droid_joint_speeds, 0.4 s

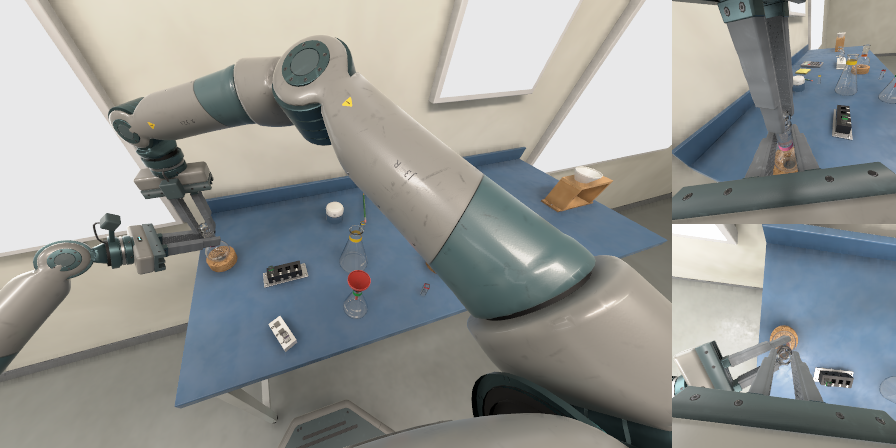R joints 111 -16 -116 58 -55 76 -115, 623 194 151, 0 0 -100, -1 -100 0, 27. L joints 32 52 -29 111 95 -52 145, 626 190 104, 39 -82 -42, -90 -43 0, 26. Torso joints 682. Base. Head -16 44. Camera 135 -19 560, 69 -20 -70, -28 -96 0

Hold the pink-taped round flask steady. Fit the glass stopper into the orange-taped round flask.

[0.13, 0.02, 0.08, -0.03, 0.06, 0.13, 0.05, 0.85, 0.00, 0.00, 0.00, 0.00, 0.00, 0.00, 0.00, 0.85, 0.000, 0.000, 0.000, 0.000, 0.00, 0.00]
